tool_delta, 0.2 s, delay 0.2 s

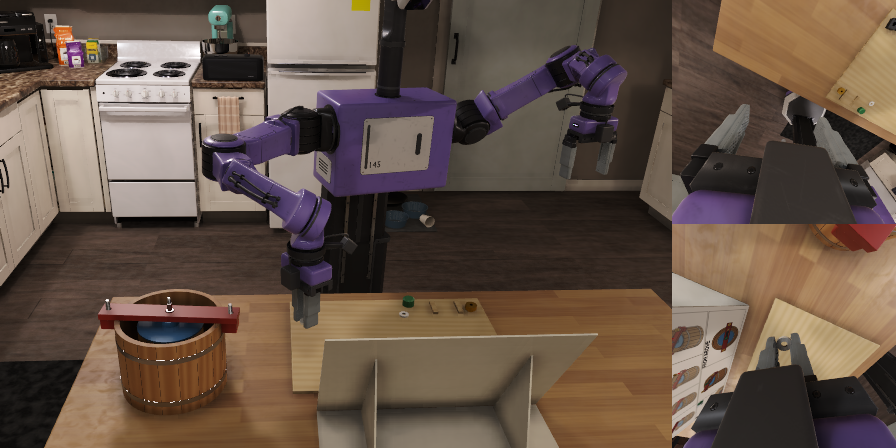R -37 660 1024, 0 100 0, -64 1 77, 21. L 575 472 1368, 0 100 0, -93 0 -37, 94. Base. Camera 1695, 1 41 91, 100 -3 0

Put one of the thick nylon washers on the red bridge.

R594578442499500546494 L500500500500500500500 B500500500
